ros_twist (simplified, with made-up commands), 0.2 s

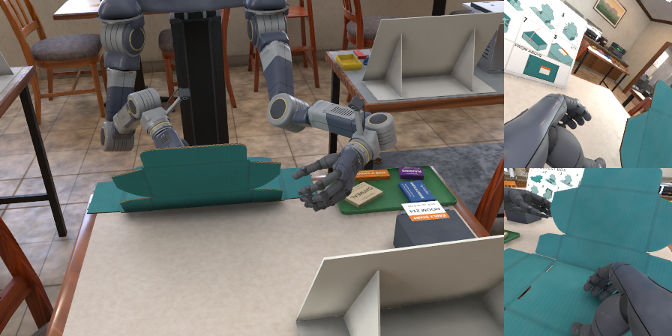R 474 -17 779, 12 54 -83, 99 0 15, 50, tips 15 14 124, 21 79 125, 4 79 125, -13 80 122, -28 82 109. L 688 204 862, 1 -95 -32, -100 0 -3, 60, tips 15 -10 124, 21 -84 125, 4 -84 125, -12 -85 122, -27 -87 110. Base. Camera 1588 31 1428, -86 7 -50, 10 99 -4

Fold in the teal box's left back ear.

right_twist: {linear: {x: 0.000, y: 0.000, z: 0.000}, angular: {x: 0.00, y: 0.00, z: 0.00}}
right_gripper: {position: 0.050}
right_thumb: {thumb_x: 0.000, thumb_y: 0.000, thumb_z: 0.000}
right_index: {index_x: 0.000, index_y: 0.000, index_z: 0.000}
right_middle: {middle_x: 0.000, middle_y: 0.000, middle_z: 0.000}
right_ring: {ring_x: 0.000, ring_y: 0.000, ring_z: 0.000}
right_little: {little_x: 0.000, little_y: 0.000, little_z: 0.000}
left_twist: {linear: {x: -0.098, y: 0.007, z: -0.017}, angular: {x: 0.67, y: 0.04, z: 0.01}}
left_gripper: {position: 0.060}
left_thumb: {thumb_x: 0.000, thumb_y: 0.000, thumb_z: 0.000}
left_index: {index_x: 0.000, index_y: 0.000, index_z: 0.000}
left_middle: {middle_x: 0.000, middle_y: 0.000, middle_z: 0.000}
left_ring: {ring_x: 0.000, ring_y: 0.000, ring_z: 0.000}
left_little: {little_x: 0.000, little_y: 0.000, little_z: 0.000}
cmd_vel: {linear: {x: 0.000, y: 0.000}, angular: {z: 0.00}}
